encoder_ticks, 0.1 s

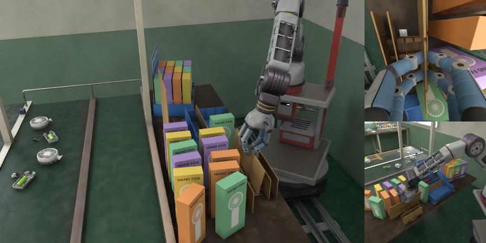R joints -11 45 79 -20 48 73, 992 67 161, 20 -22 -96, 61 -73 30, 0, tips 18 -7 146, 18 7 145, -18 6 146, -18 -7 146. Torso joints 381. Base. Camera 1988 414 834, -75 -46 -47, -50 86 -4
1926,2562,2951,1821,2596,2881,0,18,-7,146,18,7,145,-18,6,146,-18,-7,146,381,0,0,2048

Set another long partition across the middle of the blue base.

1927,2523,2923,1839,2661,2852,0,18,5,140,18,-11,136,-18,-12,136,-18,12,136,381,0,0,2048
